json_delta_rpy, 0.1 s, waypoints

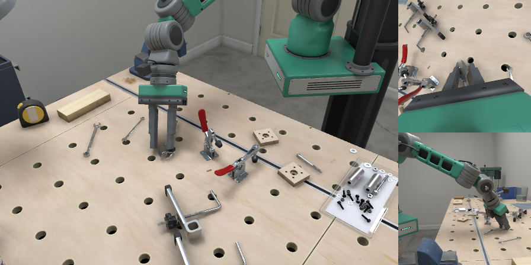R 561 445 23, 8 57 -82, 95 -29 -11, 32. Camera 508 1107 566, -5 -79 -61, -100 7 -1

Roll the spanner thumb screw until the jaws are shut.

{"arm": {"position": {"x": 0.2, "y": 1.2, "z": 3.2}, "rotation": {"roll": -0.7, "pitch": 0.1, "yaw": -0.1}}}
